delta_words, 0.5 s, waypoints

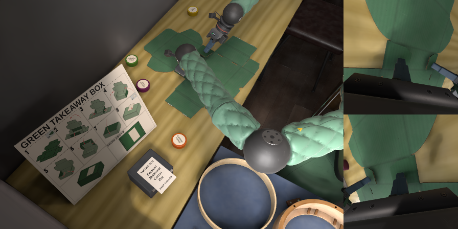R 167 949 972, -46 88 -15, 58 42 69, 0. L 69 950 856, 6 88 47, 58 -42 70, 0. Camera 976, 0 84 54, 100 0 0

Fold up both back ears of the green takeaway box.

R right 32 up 56 away 33 tipaway 2 ccw 1 tipright 4 open 1 L left 27 up 57 near 35 tipnear 4 cw 1 tipleft 1 open 1
